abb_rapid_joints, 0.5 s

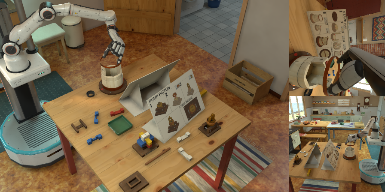R joints -66 46 62 -86 97 21, 531 508 240, 19 -65 -73, 97 26 2, 73, tips 21 1 179, 22 130 181, 8 62 105, -14 57 94, -30 55 85. Torso joints 535. Base. Camera 2011 -389 1464, -58 46 -68, 62 78 0
MoveAbsJ [-65.6,46.1,62.5,-86.0,97.3,21.3], vmax, fine, tool0;
g_MoveTo 73.2;
Set_thumb [20.5,1.1,179.0];
Set_index [21.8,129.7,181.1];
Set_middle [8.4,61.6,105.3];
Set_ring [-13.9,57.0,93.8];
Set_little [-29.9,55.5,84.6];
Set_torso [535.2];
Set_base [0.0,0.0,0.0];

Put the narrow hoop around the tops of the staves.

MoveAbsJ [-65.8,48.4,62.6,-86.0,96.8,22.4], vmax, fine, tool0;
g_MoveTo 136.3;
Set_thumb [24.5,-47.0,160.1];
Set_index [21.4,182.5,157.5];
Set_middle [8.4,62.0,105.5];
Set_ring [-14.0,57.3,93.9];
Set_little [-29.4,55.5,84.7];
